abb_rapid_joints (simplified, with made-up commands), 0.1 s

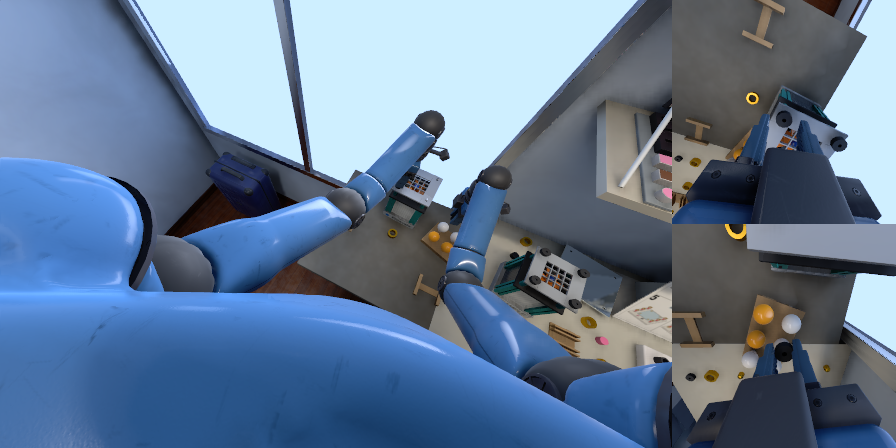R joints 9 25 83 0 -108 -98, 576 -292 158, 0 0 -100, 100 -1 0, 25. L joints -28 50 53 -3 -105 117, 625 -66 243, 0 7 -100, 100 0 0, 41. Torso joints 766. Base. Camera 90 17 872, 43 12 -89, 28 -96 0
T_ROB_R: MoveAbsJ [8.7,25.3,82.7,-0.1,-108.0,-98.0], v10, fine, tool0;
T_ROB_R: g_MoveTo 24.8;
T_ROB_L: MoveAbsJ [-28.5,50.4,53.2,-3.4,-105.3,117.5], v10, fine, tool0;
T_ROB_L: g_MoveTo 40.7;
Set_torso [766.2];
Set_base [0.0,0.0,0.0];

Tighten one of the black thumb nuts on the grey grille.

T_ROB_R: MoveAbsJ [6.1,30.3,79.8,0.1,-109.6,-101.8], v300, fine, tool0;
T_ROB_R: g_MoveTo 0.8;
T_ROB_L: MoveAbsJ [-27.9,50.3,53.4,-1.6,-105.2,126.3], v80, fine, tool0;
Set_base [0.0,-0.1,0.0];
